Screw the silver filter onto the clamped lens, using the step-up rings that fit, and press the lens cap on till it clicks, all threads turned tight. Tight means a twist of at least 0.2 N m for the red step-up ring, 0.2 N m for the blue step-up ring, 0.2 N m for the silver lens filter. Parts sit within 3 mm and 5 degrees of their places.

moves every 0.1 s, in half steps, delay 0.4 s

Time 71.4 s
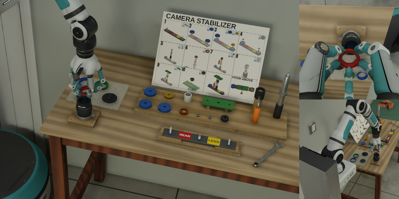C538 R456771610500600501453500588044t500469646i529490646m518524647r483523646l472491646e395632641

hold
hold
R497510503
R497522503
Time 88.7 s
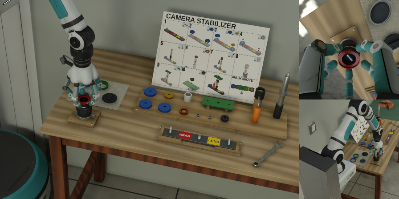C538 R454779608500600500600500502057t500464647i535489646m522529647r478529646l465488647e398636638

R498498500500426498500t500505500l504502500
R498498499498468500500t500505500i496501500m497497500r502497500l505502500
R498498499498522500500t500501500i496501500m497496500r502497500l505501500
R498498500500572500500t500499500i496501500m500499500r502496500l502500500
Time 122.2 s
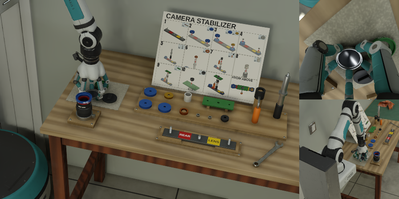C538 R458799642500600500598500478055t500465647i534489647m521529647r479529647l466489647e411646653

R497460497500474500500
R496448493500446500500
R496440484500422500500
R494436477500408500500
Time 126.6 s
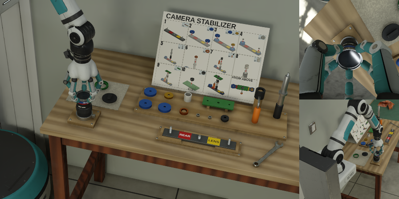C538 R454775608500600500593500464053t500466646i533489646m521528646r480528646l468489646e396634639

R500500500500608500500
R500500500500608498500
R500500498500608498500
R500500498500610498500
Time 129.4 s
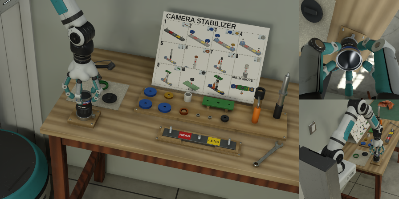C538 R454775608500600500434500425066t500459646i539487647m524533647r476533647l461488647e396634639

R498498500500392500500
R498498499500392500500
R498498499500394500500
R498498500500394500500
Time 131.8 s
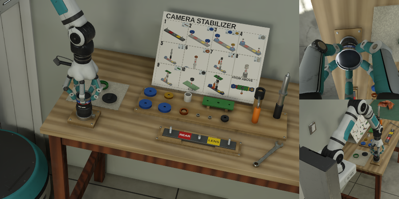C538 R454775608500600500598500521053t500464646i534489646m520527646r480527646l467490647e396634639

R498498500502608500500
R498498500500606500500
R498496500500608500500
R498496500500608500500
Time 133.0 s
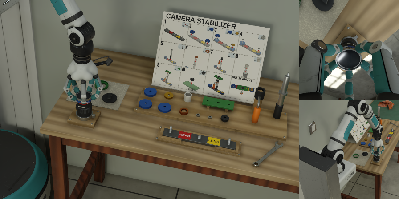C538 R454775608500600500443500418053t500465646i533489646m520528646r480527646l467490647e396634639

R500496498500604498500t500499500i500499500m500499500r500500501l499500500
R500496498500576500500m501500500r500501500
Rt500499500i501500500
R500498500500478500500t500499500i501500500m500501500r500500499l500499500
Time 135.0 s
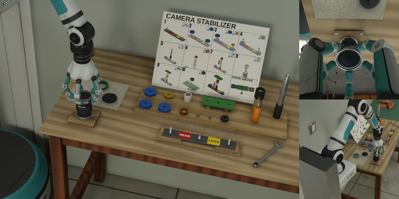C538 R454775608500600500547499412066t500459646i538488647m524533647r476533647l461488647e396634639

R498498500500394500500
R498498499500394500500
R498498499500392500500
R498500499498392500500m500499500r501499500l501500500
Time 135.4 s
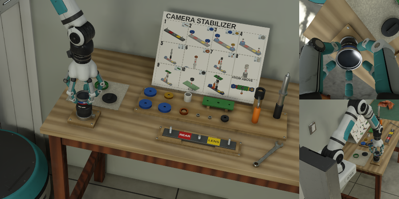C538 R454775608500600500596500472066t500459646i538488647m524533647r476533647l461488647e396634639

R498498500498394499500t500503500i496501500m498496500r503497500l505501500
R498498500500396500500t500504500i495501500m497495500r503496500l506502500
R498498500500424500500t500504500r503496500l506502500
R498500500500466500500t500504500i495502500m497496500r503495500l505502500
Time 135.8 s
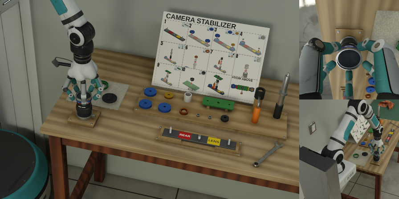C538 R454775608500600500587500549065t500459646i538488647m524533647r476533647l461488647e396634639

R498498499t500504501i500500499m499499500l501501500
Rt500501500i498500499m499498499r501499499l503501499
Rt500503498i493502497m496494497r504495497l508503497
R498498500500528500500t500507497i487504496m493489495r507490495l513504495
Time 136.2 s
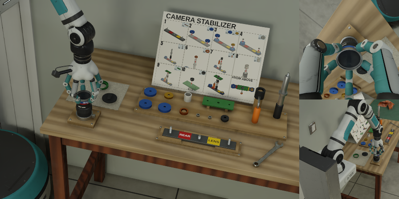C538 R454775608500600500542500591057t500463646i535489647m521529647r479529647l467489647e396634639

R498498500500570500500t500510496i483505494m490485493r510486493l517506493
R498498500500598500500i484506494m490486494r509487494
R498496500500606500500
R498496500501606498500
R498496500501608498500
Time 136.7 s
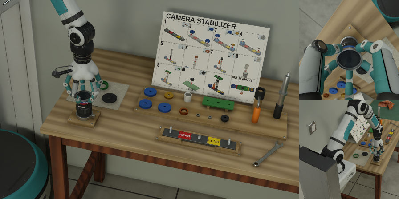C538 R454775608500600500548500588054t500465646i534489646m521529646r480528646l468489647e396634639

R498496500500608500500i485507494m491487494l516505493
R498496500500608500500
R498496500502608500500
R498496500502608500500
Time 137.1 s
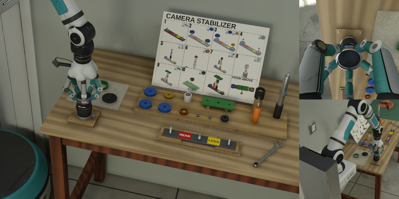C538 R454775608500600500595500532052t500465646i533488646m520528646r480527646l468489647e396634639

R498496500500606500500
R498496500500606498500
R500496500500608498500
R500496500500608500500
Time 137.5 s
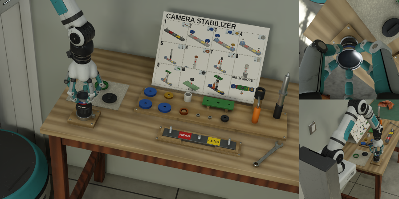C538 R454775608500600500589500454052t500465646i533488646m520528646r480527646l468489647e396634639

R500496500500608500500
R500496500500608498500
R500496500500608498500
R500496500501608498500
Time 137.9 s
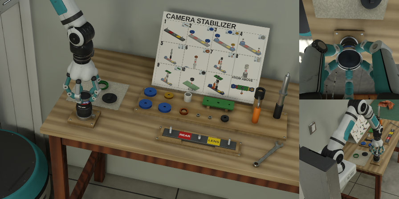C538 R454775608500600500530500405052t500465646i533489646m520528646r480527646l468489647e396634639

R500496500502608500500t500510496i486508494m492486494
R500496500500608500500
R500496500500606500500t500509497i486507495r509489495l516504494
R500496498500606498500t500504499i493503498m496493498r504494498l508502498
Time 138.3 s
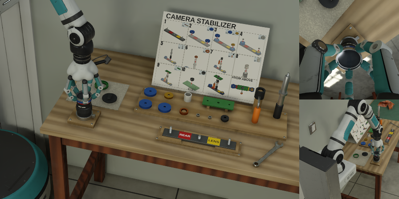C538 R454775608500600500453500412052t500465646i533489646m520528646r480527646l468489647e396634639

R500496498500608500500t500499500i500499500m499500500r500499500l499500500
R500496498500580500500m500501500r499500500
Rt500499500i501500500
R498498499500478498500t500499500m500500499r500500499l500499500
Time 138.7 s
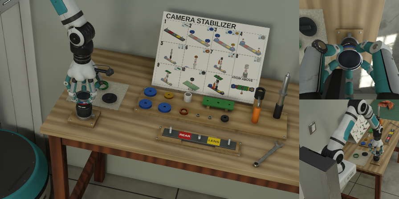C538 R454775608500600500404500472053t500466646i534489646m520528646r480527646l468490647e396634639

R498498499500428500500t500498500i502500500m501500500r500500499l499499500
R498498499500400500500t500496500i504499500m503502500r499503500l496499500
R498498500500394500500t500498500i503499500r499503500
R498498500500394500500t500499500m501502500
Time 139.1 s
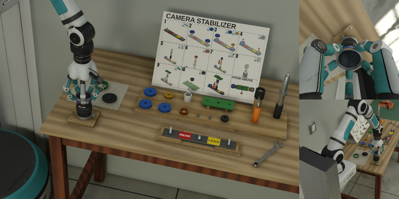C538 R454775608500600500403500526056t500464646i535488647m521530647r479529647l466489647e396634639

R498498500500392500500m501501500r499502500
R498498499500392498500t500499500r499501500l498499500
R498498499500392498500i501500500
R496498499500394500500
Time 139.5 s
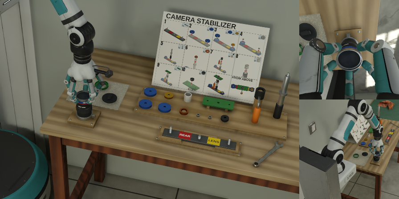C538 R454775608500600500407500464062t500461646i538488647m523532647r478531646l464488647e396634639

R496500501498394500500t500499501
R498498500500392500500
R498498500500392500500t500499500
R498498499500394500500
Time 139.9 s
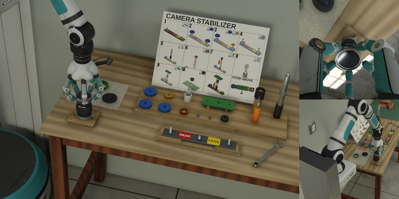C538 R454775608501600500461500408064t500460646i538488647m524533647r476533647l461487647e396634639

R498498499500394500500
R498498500500392500500
R498498500500392500500
R498498500500394500500
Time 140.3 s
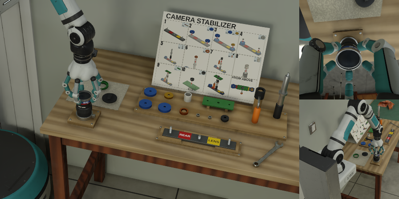C538 R454775608500600500538500408065t500459647i539488647m524533647r476533647l461487647e396634639

R498498499500394498500
R498498499500392498500
R498498499498392500500
R498498500498392500500m499499500l501501499
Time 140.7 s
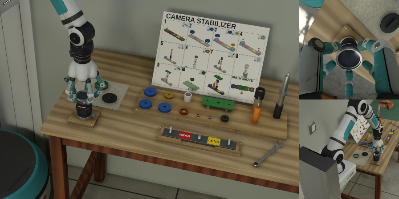C538 R454775608500600500593500463065t500459646i539488647m524533647r476533647l461487647e396634639

R498500500500394500500t500503500i496501500m497496500r502497500l505502499
R498498500500398500500t500504500i495501500r503496500l505502500
R498498499500426500500t500504500m497496500
Rt500504500i495502500m497496500r503496500l504501500
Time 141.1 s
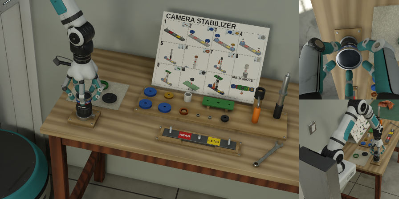C538 R454775608500600500592500540065t500459646i539488647m524533647r476533647l461487647e396634639

R498498500500522500500t500504500i495502500m500499500r503496500l504501500
R498498500500570500500t500504500i499500500r500499500l501500500
R498498499500598500500t500502499i495502498m496495498r502496498l505501498
R498500499500608500500t500506498i489504496m492490496r506491496l511503496
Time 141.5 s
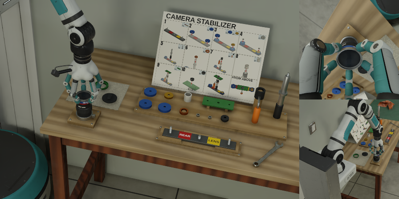C538 R454775608500600500545500589058t500462646i535488647m521530647r479530647l465489647e396634639

R498498500500608500500t500510496i484506493m488485493r510486493l516505493
R498498500500608500500
R498498500500608498500t500510496i485506494r509487494
R498498500500608498500
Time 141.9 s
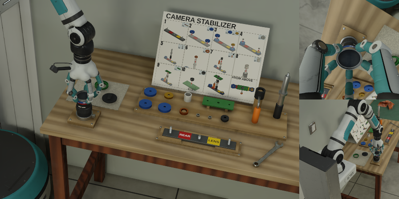C538 R454775608500600500576500565055t500464647i534488647m521529647r479529647l466489647e396634639

R498498500502608500500l515506494
R498498500502606500500
R498496500500606500500
R498496500500608500500
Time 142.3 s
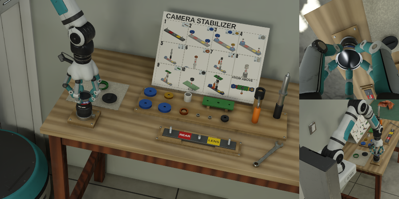C538 R454775608500600500600500491053t500465646i533489646m520527647r480528646l467489646e396634639

R498498500500608500500
R498498500500608500500
R498496500501608498500
R498496500501608498500
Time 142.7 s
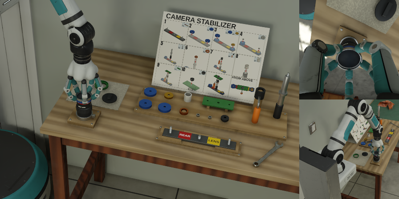C538 R454775608500600500563500423053t500465646i533489646m520527647r480528646l467489646e396634639

R500496500500608500500
R500498500500606500500
R500496500500606500500i486506494m489487493r508487494
R500496500500608500500
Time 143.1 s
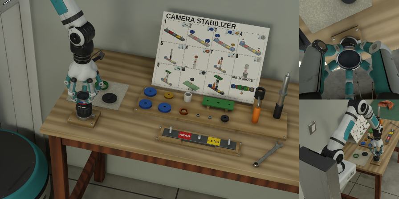C538 R454775608500600500489500401053t500465646i532489646m520528647r480528646l467489646e396634639

R500498500500608498500
R500496500500606498500
R498496500501604498500
R498496500500578500500i487510494m486489493r506484494l517501494
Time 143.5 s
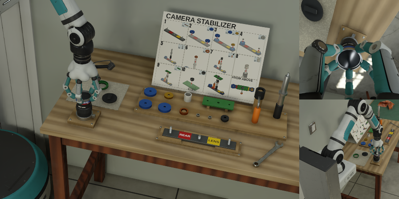C538 R454775608500600500421500438053t500465646i533489646m520528647r480528646l467489646e396634639

R498496500500538500500i488512494m482491493l517498494
R498498500500512500500i490516494r504483494l518495494
hold
Ri488508495m487490494r504485495
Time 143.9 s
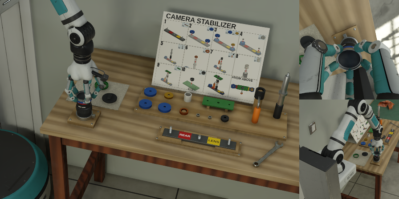C538 R454775608500600500401500511053t500466646i531486646m524525647r481529646l467493646e396634639

R500498500500500500500t500504499i494504498m493496498r501492498l508499498
R500498500500494500500t500501500i499498500m500499500r500501500l500501500
R500490500500492498500t500499500i500499500m501500500l499501500
R500480500t500499500i500499500m498500500r497499500l500498500
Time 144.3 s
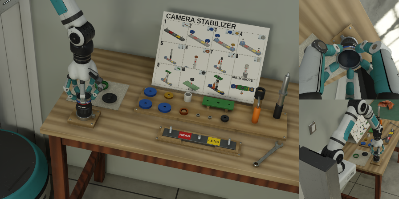C538 R454775608500600500403500526052t500465646i533490646m521526646r483529646l466494646e396634639

R501468504500482500500t500503500i495502499m494495498r500493499l507496499
R507462513500454500500t500505498i492503497m492492496r503490497l510498497
R517468527500426500500t500506498i491503497m494492496r505491497l510500497
R526480541500406500500t500506498i492503497m495493497r505493497l509502497
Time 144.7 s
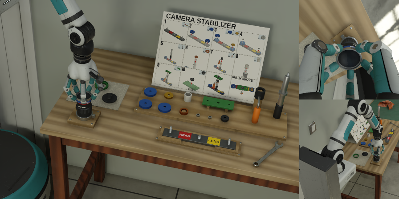C538 R454775608500600500402500522055t500464646i534489647m522528647r482531646l465494646e396634639

R534494549500394500500t500500502i502499502m501502503r499502502l498499502
R537504553500392500500t500500502i501499503m502502503r499501503l498499503
R537514551500392500500t500500502m502503503r499502503
R534520547500392500500t500501500i500500501m499500500r500500501l500500501
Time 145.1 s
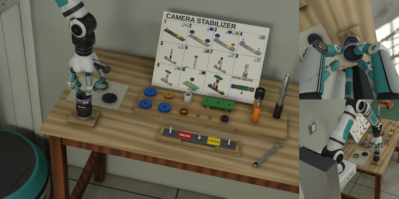C538 R456768611501600500400501491041t500469645i527491644m516521644r483523644l473492644e394630642

R532528546500394500500t500504499i494502498m496495498r504495498l506502498
R529532544500394500500t500499500i500501500m500501500r500499500l500501500
R528540539500392500500t500503499i496502498m498497499r503496498l504501498
R525546535502392500500t500500501i502499501m502503501r498502501l498499501
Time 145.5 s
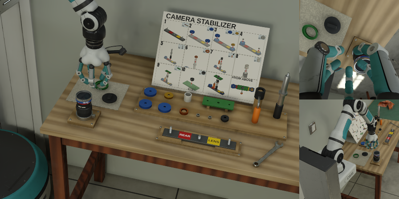C538 R465769622500600500436500423041t500470646i527491646m516522646r483523646l473491646e398632647

R519550528502392500500t500501500i498500500m499499500r501499500l502500500
R516554523500392498500t500504499i494502498m497495498r503496498l506502498
R510552516500392498500t500500501i502500501m501501501r499502501l498500501
R504544509500394500500t500499501
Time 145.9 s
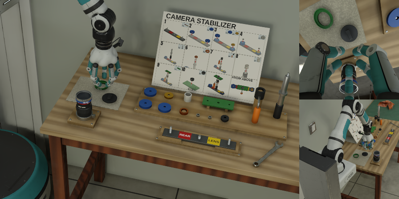C538 R471776631500600499511499401037t500472646i524492646m515521646r485520646l476492646e405638651

R501532504500406500500m503504502
R498520500500428498500
R498508500500456498500
R498500499500482500500
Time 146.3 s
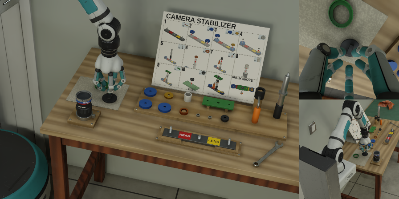C538 R475788637500600500579500438031t500475646i521493645m513518645r487518645l479493645e411647653

hold
R498498499
hold
R498504500
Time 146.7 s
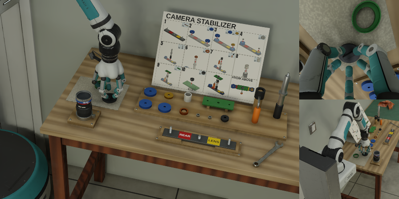C538 R476793637500600500599500488038t500472647i526492647m516522647r484522647l474492647e413650652

R498516499502500500500t500501500i499500500m500499500r500499500l501500500
R496518499t500504500i496501500m498497500r502497500l504501500
R496512499t500506500i495501500m497496500r503496500l505501500
R498504499t500506500i495501500m497496500r503496500l505501500
Rt500506500i499500500m497496500r503496500l501500500
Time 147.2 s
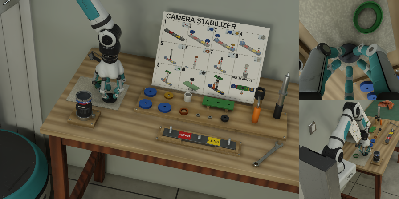C538 R476793637500600500599500489039t500472647i526492647m516522647r484522647l474492647e413651652

Rt500506500m497496500r503496500
Rt500506500m497496500r503495500
Rt500506500m496495500r504495500
Rt500506500m496495500r504495500
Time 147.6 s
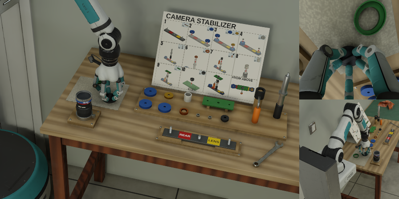C538 R476796637500600500599500489030t500478647i523492647m514519647r486519647l477492647e414653652

Rt500506499m496495499r504495499
Rt500501499m499499499r504495499
Rt500503498i496502498m497496498r502497498l504502498
Rt500506497i493503497m495493496r504495496l507503497
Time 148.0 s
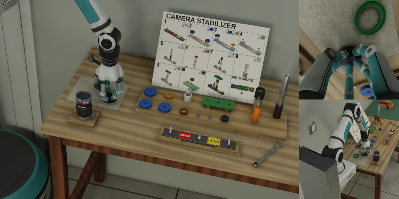C538 R476796637500600500599500489018t500485647i524492647m510514647r489514647l477492647e414653652

Rm496494496
R496494501m497494497r503495497
R496482499l506501497
R495458497
R492436492
R483420479
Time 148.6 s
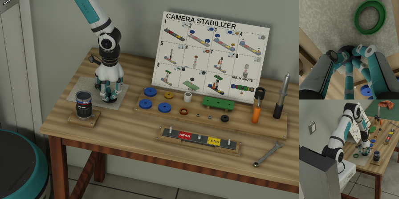C538 R476796637500600500599500489011t500488647i523492647m508512647r492511647l477493647e414653652

R471414464
R460416446
R452426435
R445442427
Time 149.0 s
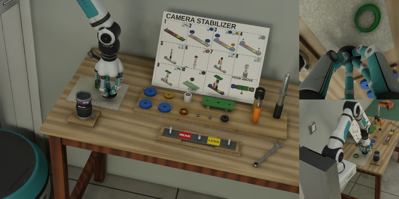C538 R475789637500600500599500489011t500488647i523493647m508513647r492511647l477493646e411647652

R440456422
R443472425
R450488436
R465502457
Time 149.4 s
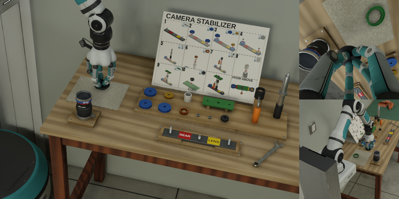C538 R468772626501600501599499489011t500488647i523493647m508513647r492511647l477493646e401635649

R480510478i493502497m498493496r502494497l506501498
R492508492
R497504497
R498500499
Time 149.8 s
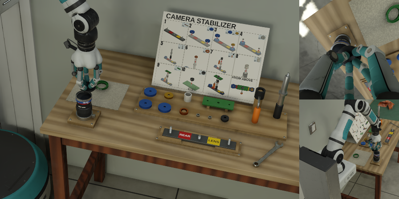C538 R456765611500600501599500489011t500488647i523493647m508513647r492511647l477493646e393629643

hold
hold
R498502500t500508496i489503495m496489495r505491495l511503496
R498508500498500499500t500510494i487504493m495487493r506489493l513503494
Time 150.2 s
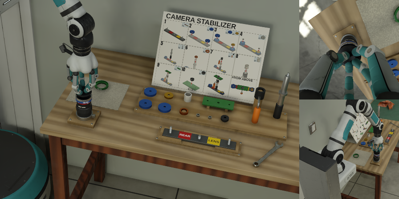C538 R454767608500600501599500489011t500488647i523492647m508512647r492511647l477492647e392630641

R498514500i486504493
R498514500
R498512500i487504494
R498512500
R498512500
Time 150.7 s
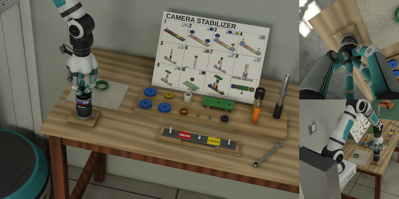C538 R454768608500600500599500489010t500488647i522492647m508512647r492511647l478493647e393630641

R498516500
R498516499
Ri488505494m493489493r507490493l512504494
R498512499
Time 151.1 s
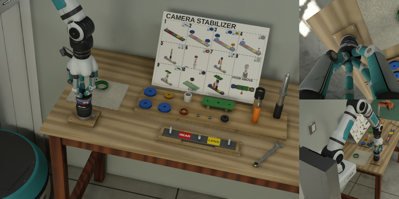C538 R454771608501600499599499489010t500488647i522492646m508512647r493510646l478493647e394631640

R496506499
R496500501
R498494500
R498492500
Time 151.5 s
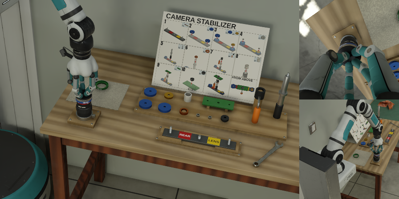C538 R454771608501600499599499489010t500488646i522492646m508511646r493510646l478492646e394632640

hold
hold
R498496499500500500500t500507497i491503496m495492495r505493495l509503496
R498494499t500502499i497501499m499498499r501498499l503501499
